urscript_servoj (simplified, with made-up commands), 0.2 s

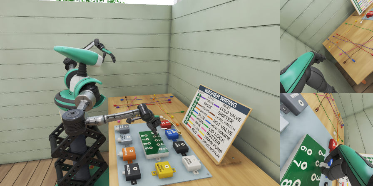R joints 111 127 -99 117 111 -58 -81, 342 -518 65, 34 -26 -90, 59 81 -1, 3, tips 17 34 124, 16 59 125, 7 45 63, -10 42 56, -22 42 51. L joints 18 109 29 93 125 -88 -14, 414 388 380, 0 0 -100, -85 52 0, 96, tips 15 12 123, 21 -106 124, 4 -106 125, -13 -107 122, -28 -104 102. Torso joints 207. Base. Camera -182 -1181 594, 50 81 -32, 85 -53 0
right: servoj([1.9305, 2.2230, -1.7310, 2.0339, 1.9386, -1.0095, -1.4111])
right: rq_move(247)
right: set_thumb([0.017, 0.034, 0.124])
right: set_index([0.016, 0.059, 0.125])
right: set_middle([0.007, 0.045, 0.063])
right: set_ring([-0.010, 0.042, 0.056])
right: set_little([-0.022, 0.042, 0.051])
left: servoj([0.3112, 1.8955, 0.5034, 1.6198, 2.1797, -1.5428, -0.2502])
left: rq_move(0)
left: set_thumb([0.015, 0.012, 0.123])
left: set_index([0.021, -0.106, 0.124])
left: set_middle([0.004, -0.106, 0.125])
left: set_ring([-0.013, -0.107, 0.122])
left: set_little([-0.028, -0.104, 0.102])
set_torso([0.207])
set_base([0.000, 0.000, 0.0000])

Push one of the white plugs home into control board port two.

right: servoj([1.9283, 2.2342, -1.7326, 2.0446, 1.9373, -1.0062, -1.4126])
right: rq_move(255)
right: set_thumb([0.016, 0.041, 0.122])
right: set_index([0.017, 0.052, 0.123])
right: set_ring([-0.011, 0.043, 0.056])
right: set_little([-0.021, 0.041, 0.052])
set_base([0.000, 0.000, 0.0003])
